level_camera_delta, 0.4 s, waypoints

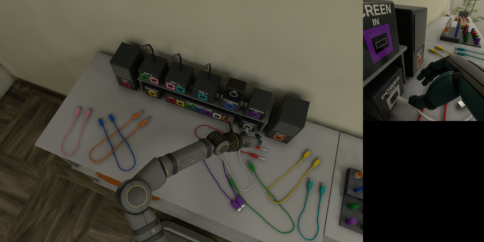R 255 938 377, 25 76 60, 92 0 -39, 30, tips 13 18 105, 20 61 106, 5 60 105. Base. Camera 1000, -1 91 42, 100 1 0

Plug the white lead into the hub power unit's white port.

R482502501508499497487t501510498i499492499m500492499 B500500500
